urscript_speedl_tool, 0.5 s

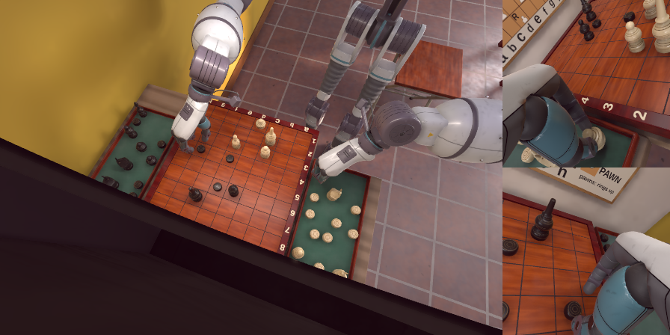R -184 677 363, 0 100 0, -75 0 -66, 20, tips 21 29 153, 23 86 155, 9 54 92. L 219 702 268, 0 100 0, 87 0 49, 2, tips 21 -43 153, 24 -76 155, 9 -54 86. Base. Camera 754, -1 93 38, 100 1 0

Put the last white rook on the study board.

speedl(in_tool([-0.111, 0.028, -0.039, 0.01, 0.01, 0.02]), a=5) # right
rq_move(211) # right
set_thumb([0.000, 0.000, 0.000]) # right
set_index([0.000, 0.000, 0.000]) # right
set_middle([0.000, 0.000, 0.000]) # right
speedl(in_tool([0.077, -0.133, -0.093, -0.01, 0.00, 0.05]), a=5) # left
rq_move(255) # left
set_thumb([-0.002, 0.002, 0.002]) # left
set_index([0.000, 0.000, 0.000]) # left
set_middle([0.000, 0.000, 0.000]) # left
set_base([0.000, 0.000, 0.000])
